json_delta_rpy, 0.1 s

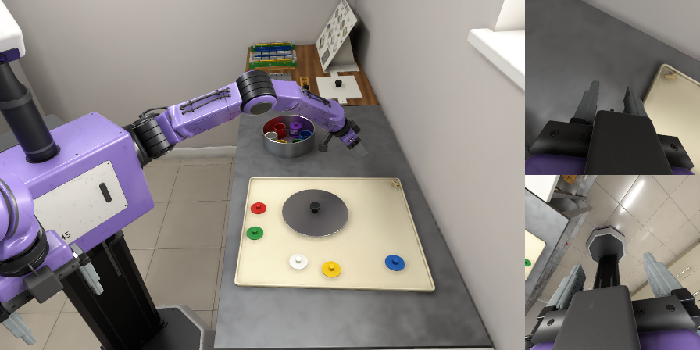R 401 -137 370, 0 0 -100, 0 -100 0, 94. L 357 841 82, 32 52 -79, 85 -53 0, 42. Base. Camera 840 -132 857, -54 54 -64, 74 67 -6

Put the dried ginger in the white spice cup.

{"left": {"position": {"x": 23.2, "y": -2.2, "z": -4.2}, "rotation": {"roll": 0.4, "pitch": -0.2, "yaw": -1.6}}}
